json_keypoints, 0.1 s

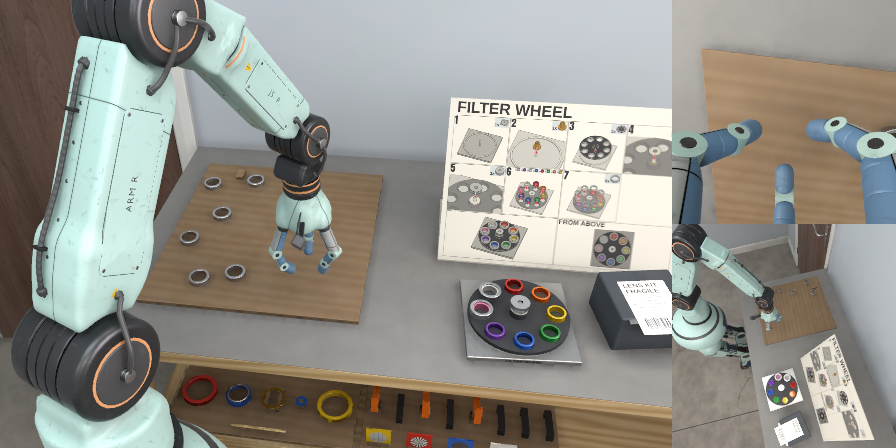R 346 -208 76, -1 -1 -100, 49 87 -1, 45, tips 0 -30 146, 26 15 146, -26 16 146. Base. Camera -483 -313 829, 78 5 -63, 5 -100 -2
{"arm": {"points": [346.8, -207.5, 195.9, 329.6, -236.5, 76.2, 361.6, -180.1, 75.6], "thumb": [0.0, -30.3, 146.2], "index": [26.5, 15.4, 146.3], "middle": [-26.1, 15.6, 146.0]}, "base": [0.0, 0.0, 0.000]}

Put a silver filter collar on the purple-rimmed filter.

{"arm": {"points": [356.3, -155.0, 195.9, 338.8, -182.7, 76.0, 372.9, -127.2, 75.8], "thumb": [0.0, -30.4, 146.2], "index": [26.5, 15.5, 146.2], "middle": [-26.2, 15.6, 145.9]}, "base": [-0.1, 0.0, 0.000]}
